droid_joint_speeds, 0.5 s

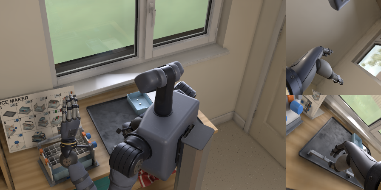R joints 24 49 -74 129 1 -99 107, 355 -210 81, 0 1 -100, 83 -55 0, 20, tips 15 29 124, 23 64 125, 6 64 125, -10 40 66, -21 39 60. L joints 1 14 7 138 -26 30 51, 392 167 589, 73 -49 47, 56 4 -83, 96, tips 15 12 123, 21 -106 124, 4 -106 125, -13 -107 122, -28 -104 102. Torso joints 814. Base. Camera -402 930 1532, 39 -66 -64, -85 -53 3

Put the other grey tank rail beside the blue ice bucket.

[-0.07, -0.05, -0.04, -0.17, -0.09, 0.13, 0.04, 0.79, 0.000, 0.000, 0.000, 0.000, 0.000, 0.000, 0.000, 0.000, 0.000, 0.000, 0.000, 0.000, 0.000, 0.000, 0.000, 0.00, 0.00, 0.00, 0.00, 0.00, 0.00, 0.00, 0.00, 0.000, 0.000, 0.000, 0.000, 0.000, 0.000, 0.000, 0.000, 0.000, 0.000, 0.000, 0.000, 0.000, 0.000, 0.000, 0.000, 0.000, 0.000, 0.000]
